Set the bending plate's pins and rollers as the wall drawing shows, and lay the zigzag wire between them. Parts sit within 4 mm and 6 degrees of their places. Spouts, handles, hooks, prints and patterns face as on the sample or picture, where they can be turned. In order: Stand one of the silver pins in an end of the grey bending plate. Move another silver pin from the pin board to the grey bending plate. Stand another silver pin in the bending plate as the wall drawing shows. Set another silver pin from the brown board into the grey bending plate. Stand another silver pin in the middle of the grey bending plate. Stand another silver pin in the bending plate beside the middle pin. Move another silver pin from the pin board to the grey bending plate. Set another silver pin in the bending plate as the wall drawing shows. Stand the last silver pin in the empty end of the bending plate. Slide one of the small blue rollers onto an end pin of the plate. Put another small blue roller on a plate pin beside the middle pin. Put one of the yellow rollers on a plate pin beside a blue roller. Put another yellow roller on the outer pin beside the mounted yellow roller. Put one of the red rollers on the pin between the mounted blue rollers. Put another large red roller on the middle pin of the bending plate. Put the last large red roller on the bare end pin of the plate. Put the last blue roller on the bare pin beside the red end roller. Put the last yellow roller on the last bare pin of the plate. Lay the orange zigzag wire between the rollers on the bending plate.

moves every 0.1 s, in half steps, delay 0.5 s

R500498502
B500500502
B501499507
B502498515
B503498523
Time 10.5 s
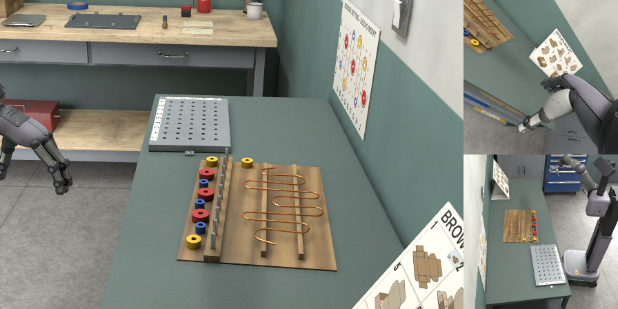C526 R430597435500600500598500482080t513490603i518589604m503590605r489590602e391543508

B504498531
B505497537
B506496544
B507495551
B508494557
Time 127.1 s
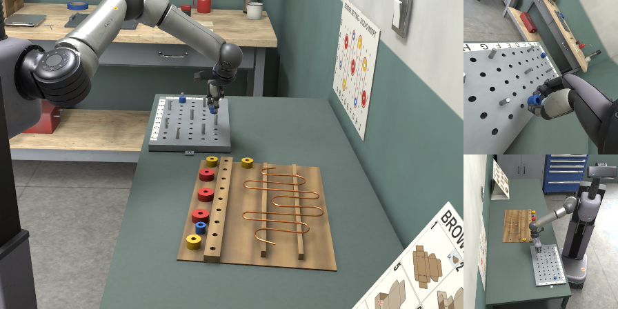C526 R491647644500600500476500597014t512525604i520552605m505552606r492536547e436569609

R501518526
R501512512
hold
R498500500
hold
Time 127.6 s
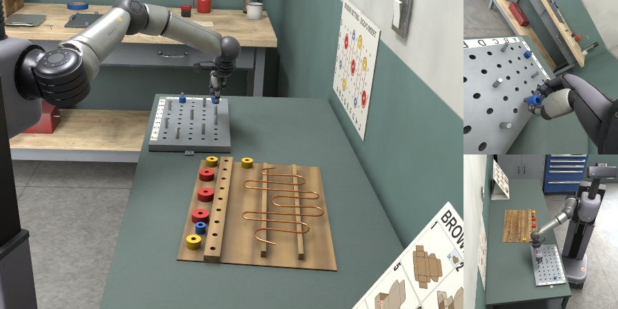C526 R492649666500600499483501599014t512525604i520552605m505552606r492536547e437579612

hold
hold
hold
R496498500
R496502502
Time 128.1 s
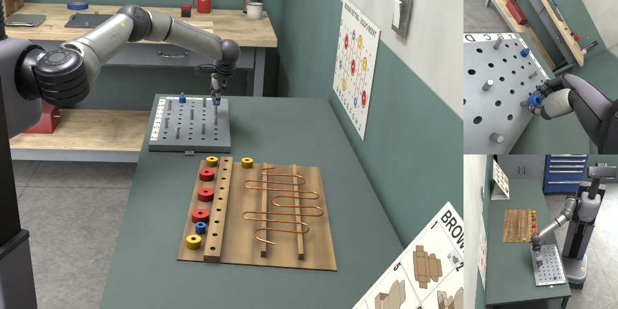C526 R493652670500600500485500599014t512525604i520552605m505552606r492536547e439583613

R496506502
R496508500
R498510498
R498512498
R498512500
R498512500
R496512500
R496512498
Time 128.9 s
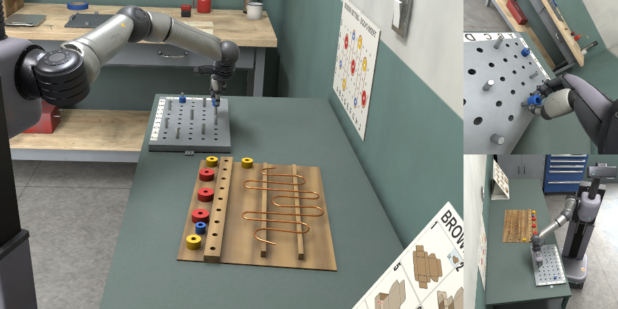C526 R492653670500600500485500599014t512525604i520552605m505552606r492536547e439583613

R496512498
R498512498
R498512500
R498510500
R496510500
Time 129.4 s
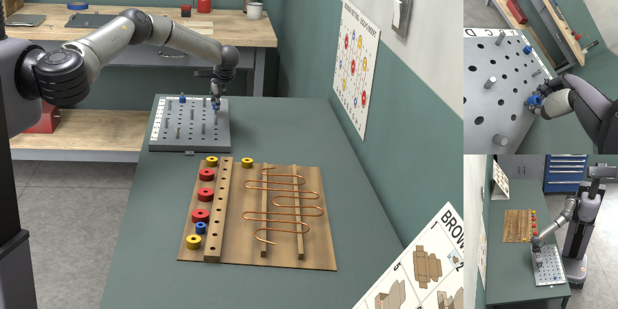C526 R493656670500600500485500599014t512525604i520552605m505552606r492536547e439585613

R496510500
hold
hold
hold
R498498498
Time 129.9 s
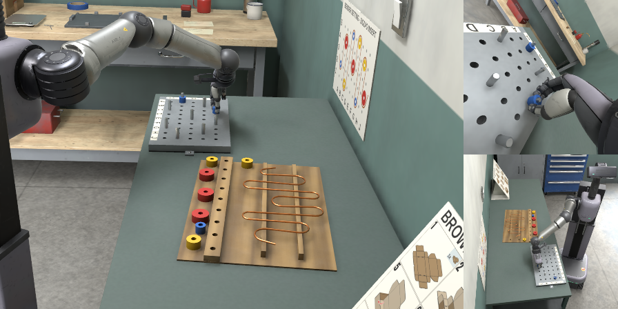C526 R493659670500600500485500599014t512525604i520552605m505552606r492536547e440587613

hold
hold
Rt500506499i500497500m500497499
R496500500t499500500i500499500m500499500
Rt500499500i500501500m500502500
Rt500498500i500503500m500503500
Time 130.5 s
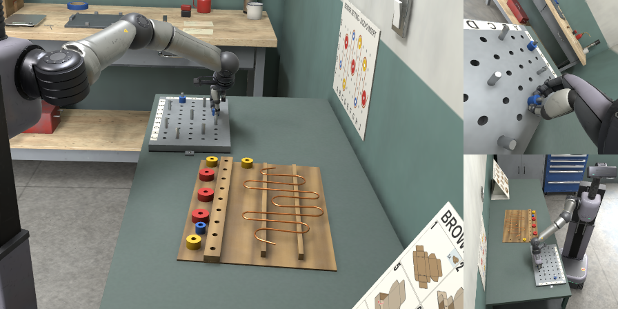C526 R492660670500600500485500599014t512525604i520552605m505552606r492536547e440587613

R498496498t500497500i500505500m500504500
R498490498t501492500i500509500m500510500r500499502
R498474500t501488500i500513500m500514500r500499504
R498452500m500511499r500499504
R502436482t500495500r500499505
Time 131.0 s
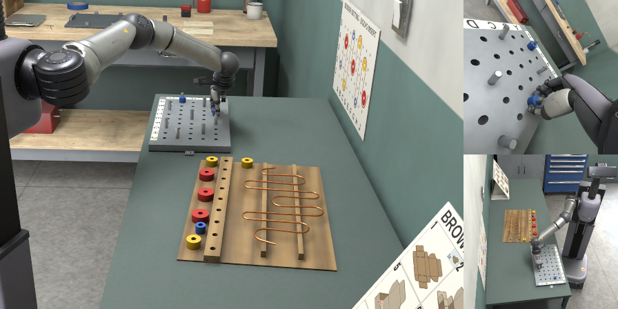C526 R492661670500600500485500599017t512523605i520552605m505552606r492536547e440588613

R510430451r500499504
R521442414i500501500r500499504
R528462383
R532480365
R535490357
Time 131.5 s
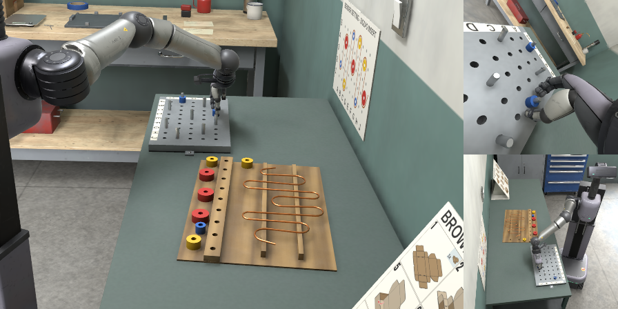C526 R493658670500600500485500599041t513512605i520566605m505566606r492535550e439586613

R536496355
R536498355
R536498355
R536498355
R536498355
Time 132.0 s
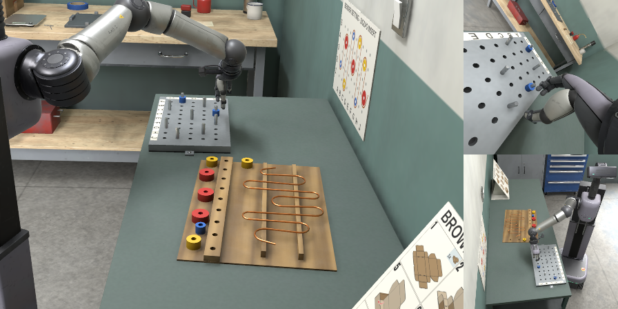C526 R497648653500600500485500599044t512511605i520568605m505568605r492534555e439575610

R537502357
R534512365
R531526381
R523542406
R514552433
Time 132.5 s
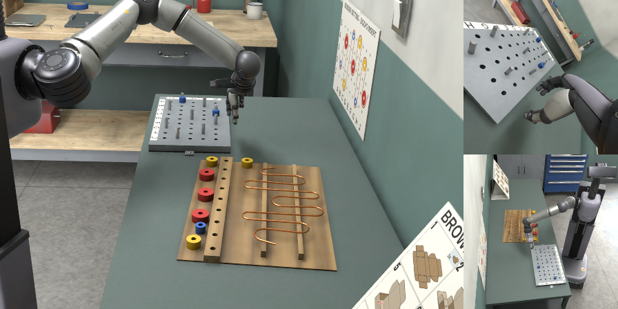C526 R506647624500600500485500599044t512511605i520568605m505568605r492534555e447569603

R507552461
R502544480
R501528492
hold
R498504500
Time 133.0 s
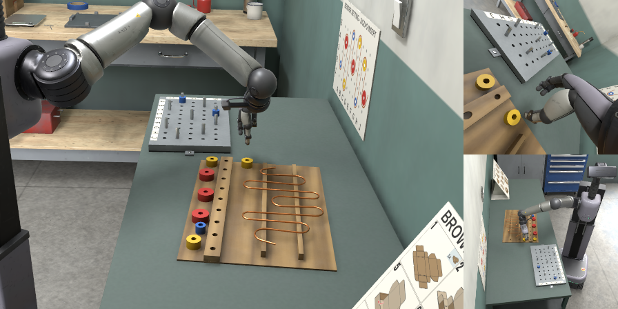C526 R513651598500600500485500599044t512511605i520568605m505568605r492534555e459570593

hold
hold
hold
R498516500t500505500i500495500m500495500
R498530500
